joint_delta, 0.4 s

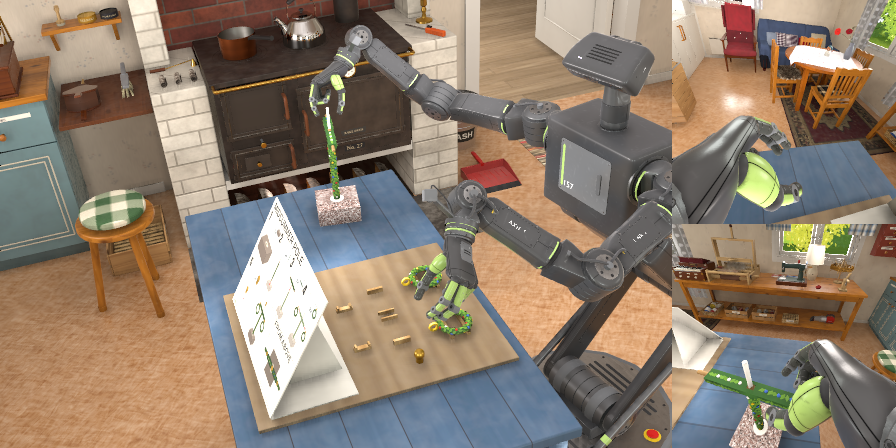R joints 78 69 -18 57 77 -94 13, 484 -586 301, 24 50 -83, 92 -38 4, 30, tips 15 16 124, 15 78 125, 6 44 74, -10 41 65, -21 40 58. L joints 82 17 -51 75 12 -109 121, 679 204 251, 68 -8 -73, -11 -99 1, 46, tips 15 -16 125, 24 -78 126, 6 -78 125, -10 -40 66, -21 -39 59. Torso joints 368. Base. Camera 1279 1166 1199, -34 -76 -55, -88 46 -9

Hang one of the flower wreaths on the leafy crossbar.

R539493490470482483482501t500500500m500500500r500500501l500500501 L500500500500500500500501t500500500r500500500l500500500 B500500500
